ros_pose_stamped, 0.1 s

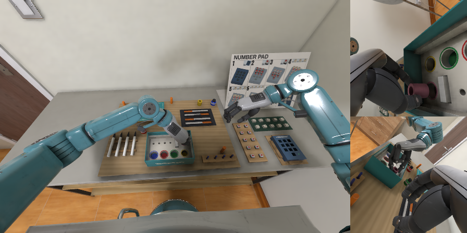R 433 -266 951, 1 20 -98, 8 98 20, 36, tips 15 21 124, 24 72 125, 7 72 126. L 400 -61 879, 31 -36 -88, 77 64 0, 10, tips 15 -30 124, 15 -66 125, 6 -44 63. Base. Camera 146 -5 1351, 62 -4 -78, -6 -100 0
right_pose: {position: {x: 0.4329, y: -0.2658, z: 0.9512}, orientation: {x: 0.039, y: 0.994, z: 0.100, w: 0.001}}
right_gripper: {position: 0.0361}
right_thumb: {thumb_x: 0.0153, thumb_y: 0.0212, thumb_z: 0.1240}
right_index: {index_x: 0.0240, index_y: 0.0720, index_z: 0.1253}
right_middle: {middle_x: 0.0066, middle_y: 0.0725, middle_z: 0.1255}
left_pose: {position: {x: 0.4003, y: -0.0612, z: 0.8786}, orientation: {x: 0.410, y: 0.879, z: -0.104, w: 0.223}}
left_gripper: {position: 0.0099}
left_thumb: {thumb_x: 0.0152, thumb_y: -0.0301, thumb_z: 0.1240}
left_index: {index_x: 0.0154, index_y: -0.0657, index_z: 0.1251}
left_middle: {middle_x: 0.0061, middle_y: -0.0443, middle_z: 0.0633}
base: {forward: 0.0000, left: 0.0000, turn_left: 0.000}

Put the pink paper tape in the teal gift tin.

right_gripper: {position: 0.0363}
right_thumb: {thumb_x: 0.0155, thumb_y: 0.0210, thumb_z: 0.1240}
right_index: {index_x: 0.0240, index_y: 0.0722, index_z: 0.1254}
right_middle: {middle_x: 0.0065, middle_y: 0.0719, middle_z: 0.1256}
left_pose: {position: {x: 0.4014, y: -0.0593, z: 0.8716}, orientation: {x: 0.401, y: 0.883, z: -0.107, w: 0.221}}
left_gripper: {position: 0.0000}
left_thumb: {thumb_x: 0.0156, thumb_y: -0.0387, thumb_z: 0.1220}
left_index: {index_x: 0.0166, index_y: -0.0576, index_z: 0.1229}
left_middle: {middle_x: 0.0061, middle_y: -0.0444, middle_z: 0.0633}
